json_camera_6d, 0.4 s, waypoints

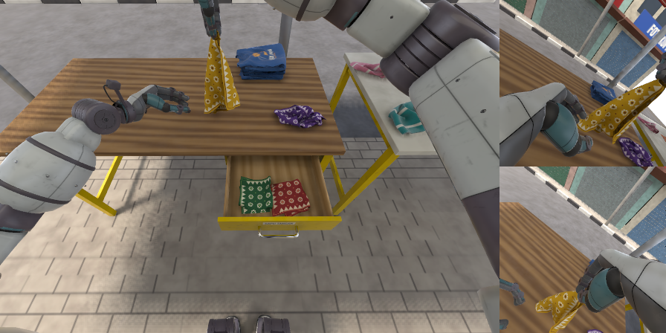R -105 -387 554, 0 58 82, -15 -81 57, 0, tips 22 54 151, 31 65 153, 6 66 153. L -227 -214 673, 87 7 48, 29 73 -62, 38, tips 22 -29 153, 30 -87 155, 6 -87 155. Base. Head 0 56. Camera 1406, 0 -56 -83
{"right": {"position": [-0.105, -0.387, 0.554], "rotation": [-0.988, 0.126, -0.088, -0.154, -0.807, 0.570], "gripper": 0.000, "thumb": [0.022, 0.054, 0.151], "index": [0.031, 0.065, 0.153], "middle": [0.006, 0.066, 0.153]}, "left": {"position": [-0.227, -0.214, 0.673], "rotation": [0.393, -0.680, -0.619, 0.285, 0.730, -0.621], "gripper": 0.038, "thumb": [0.022, -0.029, 0.153], "index": [0.030, -0.087, 0.155], "middle": [0.006, -0.087, 0.155]}, "base": [0.000, 0.000, 0.000], "head": [0.001, 0.976]}

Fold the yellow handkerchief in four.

{"right": {"position": [-0.105, -0.387, 0.554], "rotation": [-0.987, 0.136, -0.088, -0.162, -0.809, 0.565], "gripper": 0.000, "thumb": [0.025, 0.073, 0.142], "index": [0.029, 0.052, 0.147], "middle": [0.007, 0.060, 0.150]}, "left": {"position": [-0.166, -0.216, 0.678], "rotation": [0.194, -0.735, -0.649, 0.378, 0.667, -0.642], "gripper": 0.039, "thumb": [0.021, -0.029, 0.153], "index": [0.030, -0.087, 0.155], "middle": [0.006, -0.088, 0.155]}, "base": [0.000, 0.000, 0.000], "head": [0.001, 0.964]}
